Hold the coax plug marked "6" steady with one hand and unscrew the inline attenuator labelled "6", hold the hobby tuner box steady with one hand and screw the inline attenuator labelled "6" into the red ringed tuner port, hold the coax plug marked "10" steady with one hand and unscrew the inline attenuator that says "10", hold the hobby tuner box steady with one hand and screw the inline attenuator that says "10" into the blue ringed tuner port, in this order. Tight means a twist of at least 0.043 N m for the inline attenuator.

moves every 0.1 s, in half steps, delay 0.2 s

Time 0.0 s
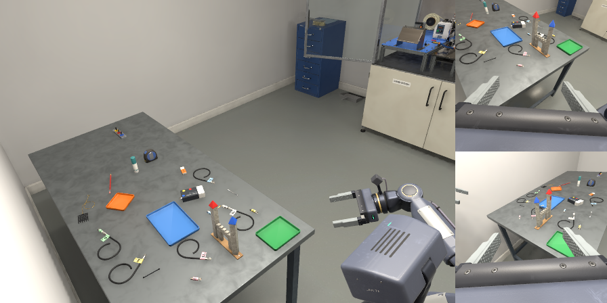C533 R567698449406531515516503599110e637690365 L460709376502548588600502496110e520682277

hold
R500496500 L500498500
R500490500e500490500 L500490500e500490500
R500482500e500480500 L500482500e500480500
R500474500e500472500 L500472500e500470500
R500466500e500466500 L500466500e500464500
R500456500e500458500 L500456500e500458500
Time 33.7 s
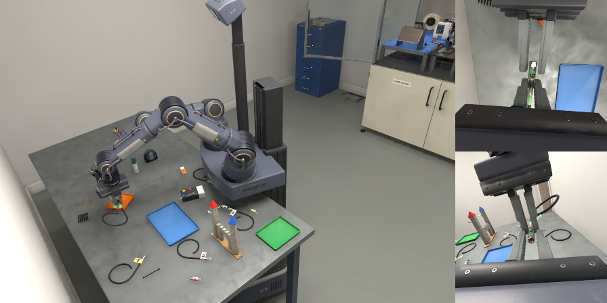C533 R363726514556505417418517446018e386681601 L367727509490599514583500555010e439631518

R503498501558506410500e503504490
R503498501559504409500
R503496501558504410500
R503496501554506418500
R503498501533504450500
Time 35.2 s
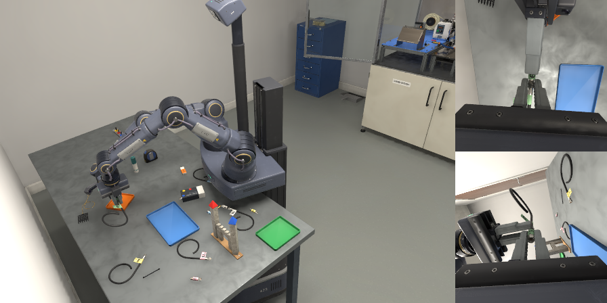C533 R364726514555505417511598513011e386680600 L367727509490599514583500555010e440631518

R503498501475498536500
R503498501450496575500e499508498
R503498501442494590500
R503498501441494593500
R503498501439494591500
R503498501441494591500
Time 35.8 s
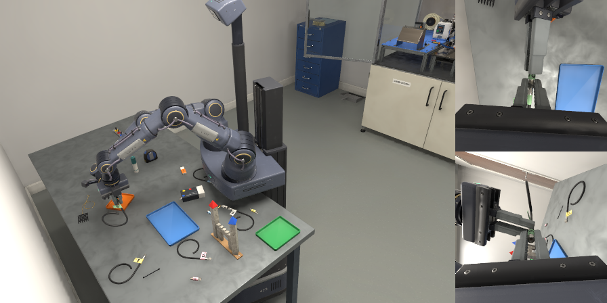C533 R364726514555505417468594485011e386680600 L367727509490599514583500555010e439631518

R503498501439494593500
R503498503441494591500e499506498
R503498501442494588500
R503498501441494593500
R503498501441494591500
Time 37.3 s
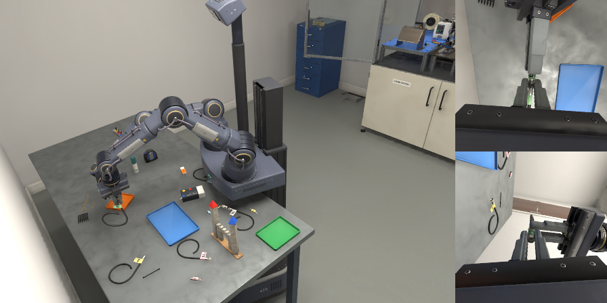C533 R363726514555506417525404510011e384682605 L367727509490599514583500555010e439631518

R503498501441494593500
R503498501441494591500
R503498501442494590500
R503498501441494591500
R503498501441494593500
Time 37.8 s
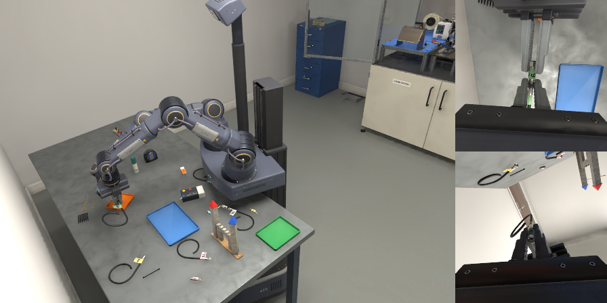C533 R363726514555505417582480553011e383683607 L367727509490599514583500555010e440631518

R503498501442496590500e497506503
R503498501443496586510
R503500501464496555507
hold
R503498501499500503500
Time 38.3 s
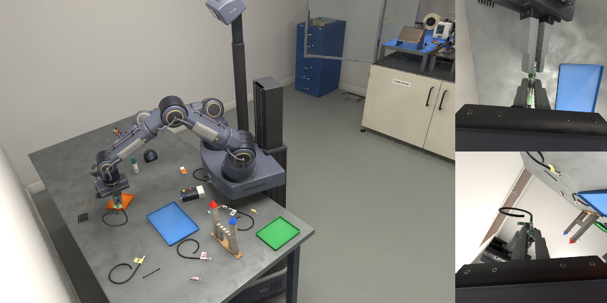C533 R364726514555505417559568543011e383684609 L367727509490599514583500555010e439631518

hold
hold
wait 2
R503498501524504464500
R503498501546506427500
R503498501558506410500
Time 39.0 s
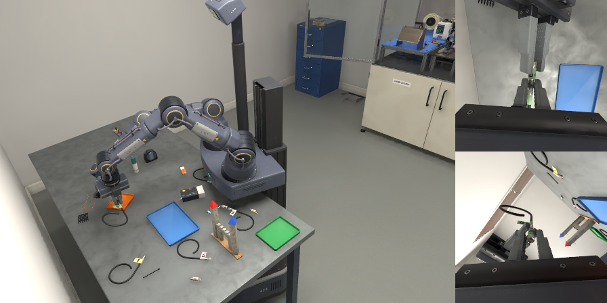C533 R363726514555505417557571542018e383685609 L367727509490599514583500555010e439631518

R503498501556504413500
R503496501556504413500
R503498501558506410500e503500484
R503498501559506409500
R503498501558506412500
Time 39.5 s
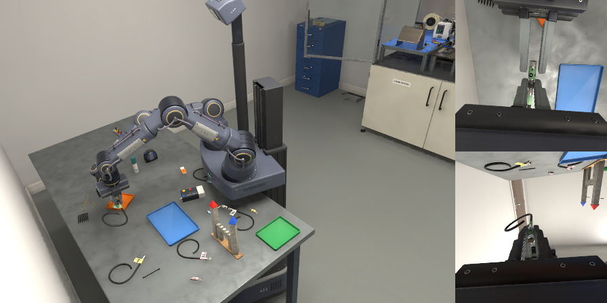C533 R364726514555505417583489554018e383683607 L367727509490599514583500555010e439631518

R503498501558506412500
R503498501558506410500
R503498501556506411500
R503498501556506411500
R503498501558504410500
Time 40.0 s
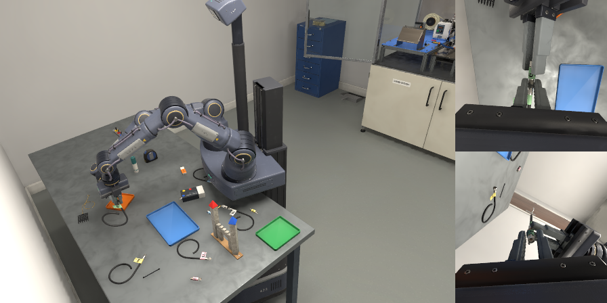C533 R363726514555506417540410520018e384682605 L367727509490599514583500555010e439631518

R503498501558504410500e504508482
R503498501558506412500
R503498501556506413500
R503498501558506410500
R503500501558506410500
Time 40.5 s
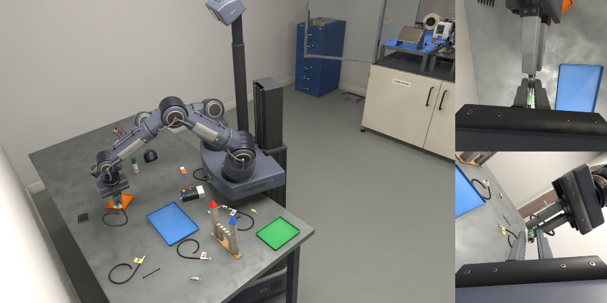C533 R363726514556506417461414468018e385681603 L367727509490599514583500555010e439631518

R503498501558506410500
R503498501558506410500
R503498501556504413500
R503498501558504410500
R503498501559506409500e505500485
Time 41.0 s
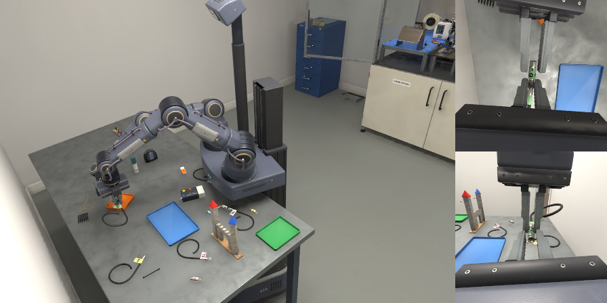C533 R363726514555505417417496444018e385681602 L367727509490599514583500555010e439631518

R503498501559506409500
R503498501558506412500
R503498501558506410500
R503498501556506413500
R503498501555506415500
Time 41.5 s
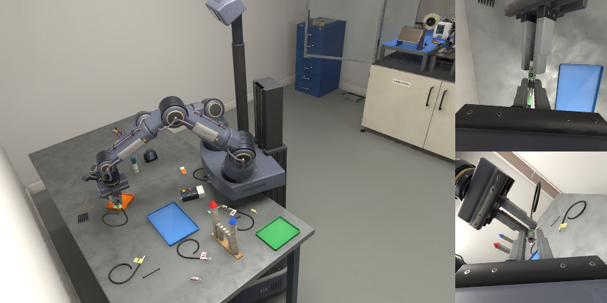C533 R363726514556505417450582472018e386681600 L367727509490599514583500555010e439631518

R503498501535504448500
R503498501511500483500
R503498501501500497500
R503498501500500500482
hold
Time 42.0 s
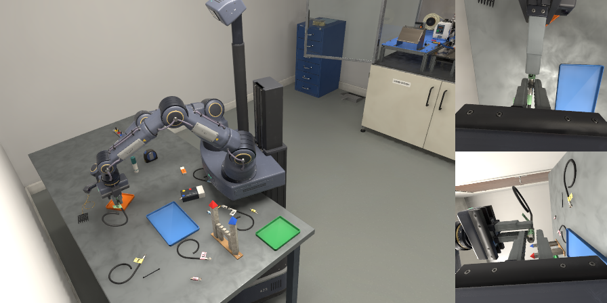C533 R363726514555505417502600507018e386680600 L367727509490599514583500555010e439631518

hold
hold
hold
hold
hold
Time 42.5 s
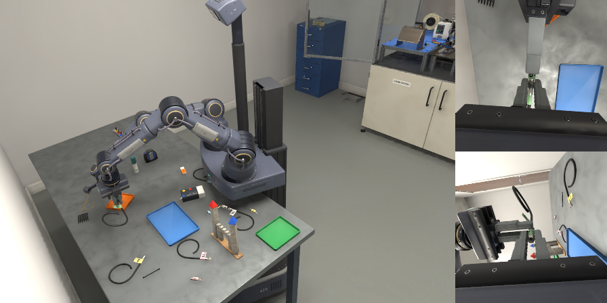C533 R363726514555505417502600507012e386680600 L367727509490599514583500555010e439631518

hold
R503498501475498538500
R503498501452496576500
R503498501442496590500
R503498501441494591500e500508500
R501498502441494591500
R501498502441496591500
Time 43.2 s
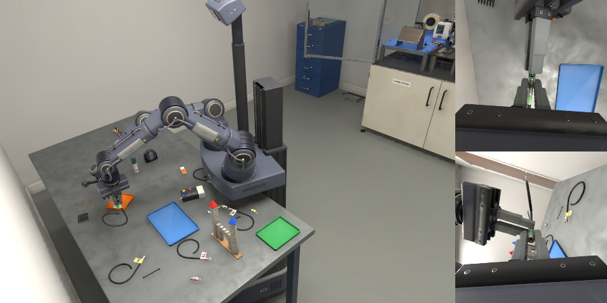C533 R364726514555505417460589479011e386680601 L367727509490599514583500555010e439631518

R503498501441496591500
R503498501439494591500
R503498501441494591500e501508497
R503498501441496591500
R503498501441496593500
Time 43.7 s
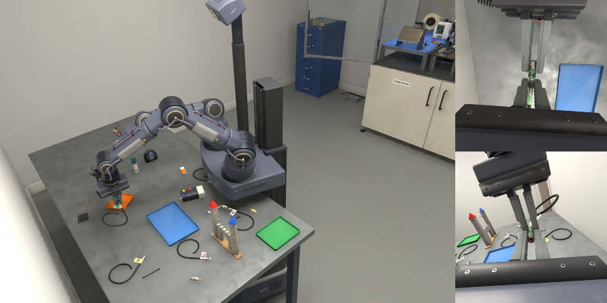C533 R363726514555505417417510445011e385681602 L367727509490599514583500555010e439631518

R503498501441496591500
R503498501441494591500
R503498501439494593500
R503498501441496591500
R503498501441496591500
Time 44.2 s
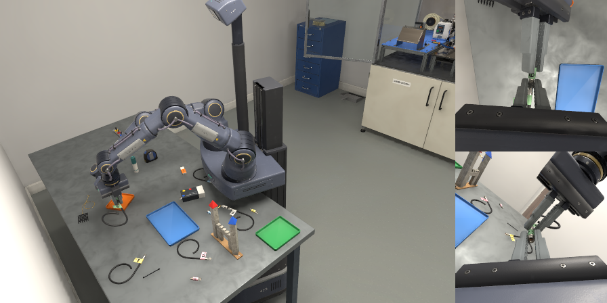C533 R363726514555505417451421463011e385682603 L367727509490599514583500555010e439631518

R501498502441494593500e498510501
R501498502441494591500
R503498501439494593500
R503498503441496591500
R503498503442496588500e499504503
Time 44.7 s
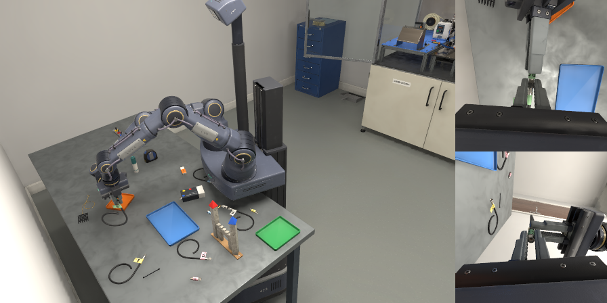C533 R363726514556505417532406516011e384683605 L366727509490599514583500556010e439631518

R501498502439494593500
R501496502441494593500
R501496504441496591500
R501498504439496591500
R501498504442494590500
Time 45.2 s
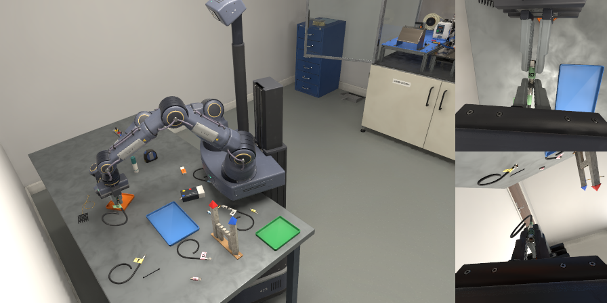C533 R363726514556505417582480554011e384683606 L366727509490599514583500556010e439631518

R499498504441494593500
R499498504443494586500
R501498504465496552500e502506499
R503498501488500519500
hold
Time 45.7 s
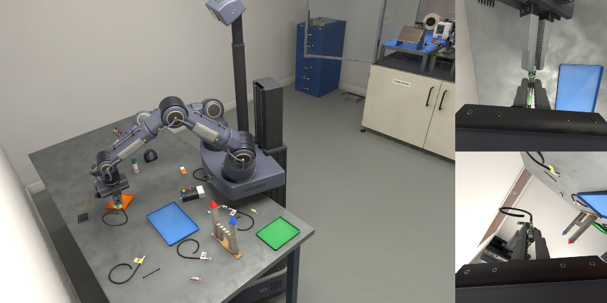C533 R363725515555505417556572542011e383685609 L367727509490599514583500555010e440631518

hold
R500498506
R498498511
R489496523
R479496537 L498502501
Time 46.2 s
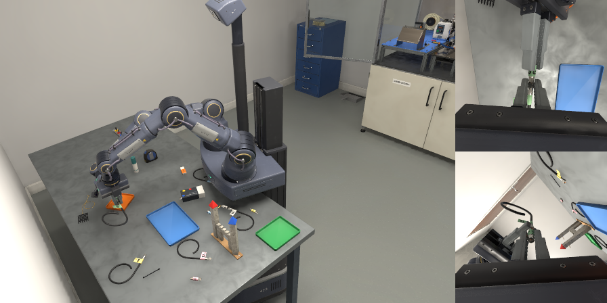C533 R363726515555505417550578537011e382685609 L367727509490599514583500555010e439631518

R465494557 L474520498498490501500
R462494566 L448542497498478501500
R473496545 L435554495500474500500
R493498515 L432554494500474500500
L435554491498474501500
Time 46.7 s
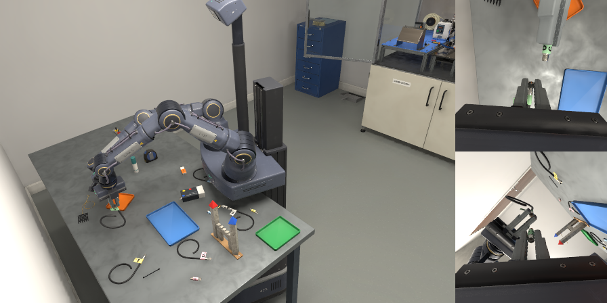C533 R355725527555505417550578537011e381686615 L361732509489599513579500562010e434637519

L437558495498474501500
L448564497498474501500
L461572497501476502500
L478572497501484502500
L492566496
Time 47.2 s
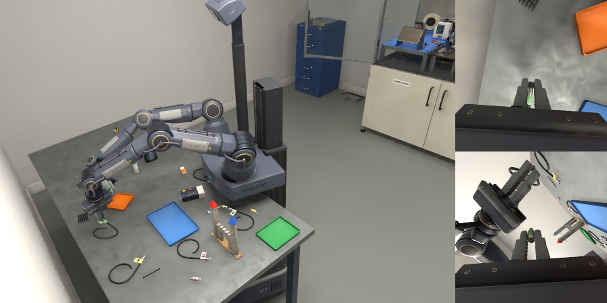C533 R354725528555505417550578537011e381687616 L345746507488599510564500577010e421660521

L500552500
L503538501
L503526501
L502516499
L503510501
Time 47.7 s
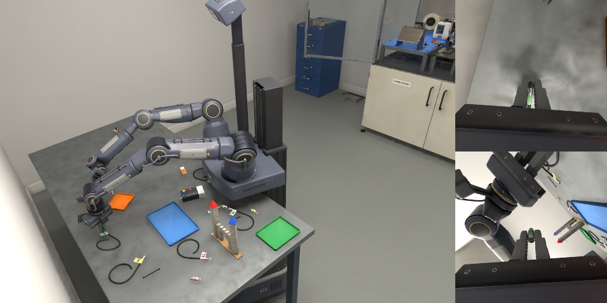C533 R354725528555505417550578537011e381686616 L340764507487599509556500583010e417674521

L504506501500500500514
hold
hold
hold
hold
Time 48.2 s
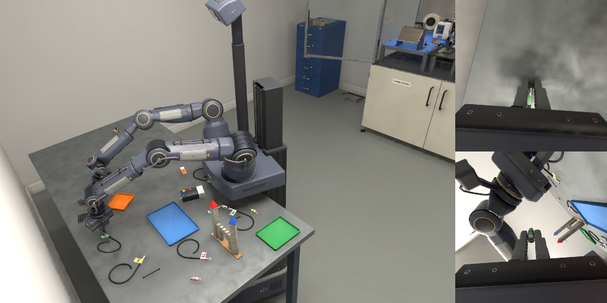C533 R354725528555505417550578537011e381687616 L340767507487599509556500583010e417676521

L503498501
hold
hold
hold
hold
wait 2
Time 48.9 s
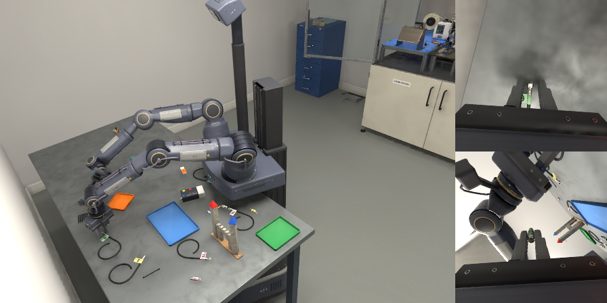C533 R354725528555505417550578537011e381687616 L340767507487599509556500583024e417676521

R503466501 L504484499
R503434501 L504468499
R504420501 L506446500
R504426501 L508432499
R504452501 L508416497
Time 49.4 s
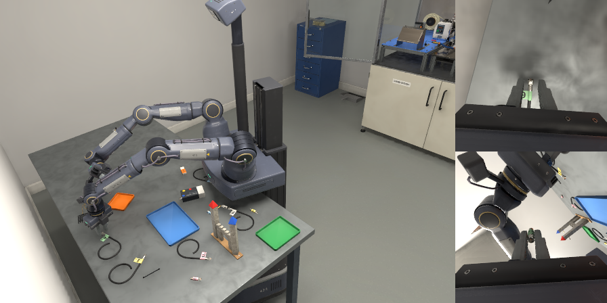C533 R354716528555505417550578538011e381681617 L340763506487599509556500583024e417674521

L508410497
L504404499
L504404499
R503498501 L502404499
L503406501
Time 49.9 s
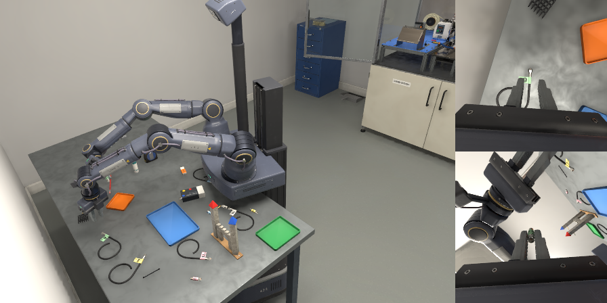C533 R354708528555505417550578537011e381674619 L341740506487599509556500583024e421659521

L503406501
L504412501
L504446501
L503480501
hold
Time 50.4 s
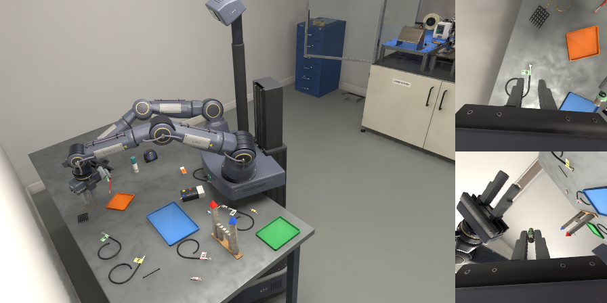C533 R354708528555505417550578537011e381674619 L341716506487599509556500583024e425651522

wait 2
L504498501
B498499501
B492495503
B483488506
B474482509
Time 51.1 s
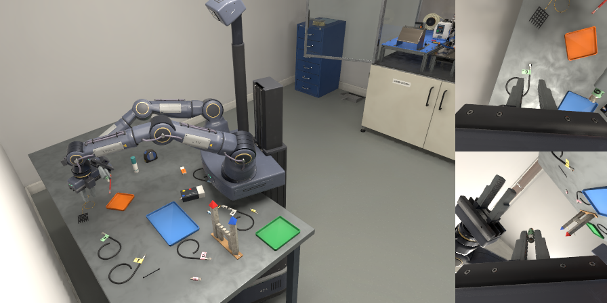C533 R354708528555505417550578538011e381674619 L341715506487599509556500583024e425651522

B466477511
B460473514
B455469516
B450465518
B446462519
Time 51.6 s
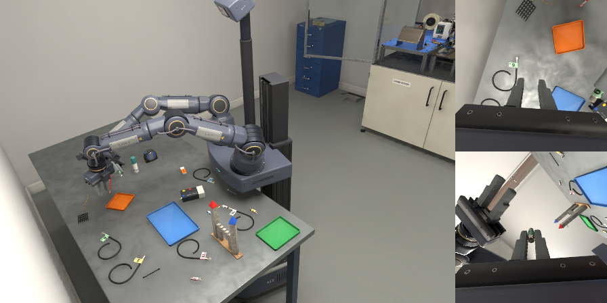C533 R367708538558505419548578539011e391674630 L355715515486599508553500585024e438650535

B444461520
B444461520
B446462519
B449465518
B453468517
